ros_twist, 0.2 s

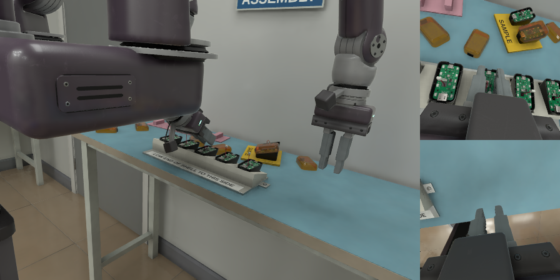R 373 -343 116, -1 1 -100, 1 -100 -1, 18. L 415 1 75, 80 -8 -60, -4 -100 8, 18. Base. Camera -181 -448 302, 77 57 -30, 61 -79 8

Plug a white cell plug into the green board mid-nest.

right_twist: {linear: {x: 0.001, y: 0.002, z: 0.000}, angular: {x: 0.00, y: 0.00, z: 0.00}}
right_gripper: {position: 0.018}
left_twist: {linear: {x: 0.017, y: 0.006, z: 0.009}, angular: {x: -0.37, y: 0.77, z: -0.21}}
left_gripper: {position: 0.018}
cmd_vel: {linear: {x: 0.000, y: 0.000}, angular: {z: 0.00}}
